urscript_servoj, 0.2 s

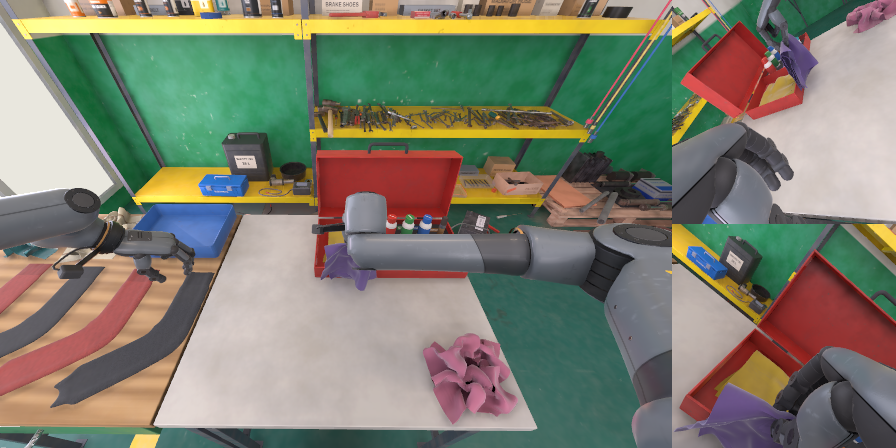R joints 69 50 -80 114 39 -75 88, 586 -37 980, 0 -1 -100, 100 -1 0, 0, tips 17 40 121, 24 55 124, 6 55 124, -14 43 57. L joints 84 102 -102 107 137 -43 -62, 500 385 976, -1 0 -100, -53 85 0, 36, tips 16 -21 123, 26 -73 124, 6 -73 125, -13 -40 67. Torso joints 700. Base. Head 0 42. Camera 139 0 1461, 74 0 -67, 0 -100 0
servoj([1.2071, 0.8712, -1.3914, 1.9887, 0.6738, -1.3055, 1.5349]) # right
rq_move(255) # right
set_thumb([0.017, 0.040, 0.121]) # right
set_index([0.024, 0.055, 0.124]) # right
set_middle([0.006, 0.055, 0.124]) # right
set_ring([-0.014, 0.043, 0.057]) # right
servoj([1.4588, 1.7849, -1.7760, 1.8659, 2.3856, -0.7509, -1.0831]) # left
rq_move(160) # left
set_thumb([0.016, -0.021, 0.123]) # left
set_index([0.026, -0.073, 0.124]) # left
set_middle([0.006, -0.073, 0.125]) # left
set_ring([-0.013, -0.040, 0.067]) # left
set_torso([0.700])
set_base([0.000, 0.000, 0.0000])
set_head([0.0013, 0.7340])

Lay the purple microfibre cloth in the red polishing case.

servoj([1.2070, 0.8776, -1.3902, 2.0064, 0.6687, -1.3143, 1.5429]) # right
set_thumb([0.021, 0.067, 0.108]) # right
set_index([0.023, 0.038, 0.116]) # right
set_middle([0.006, 0.040, 0.116]) # right
set_ring([-0.013, 0.042, 0.058]) # right
servoj([1.4612, 1.8021, -1.7762, 1.8836, 2.3813, -0.7484, -1.0819]) # left
set_thumb([0.016, -0.020, 0.123]) # left
set_base([0.021, 0.000, -0.0001])
set_head([-0.0007, 0.7337])
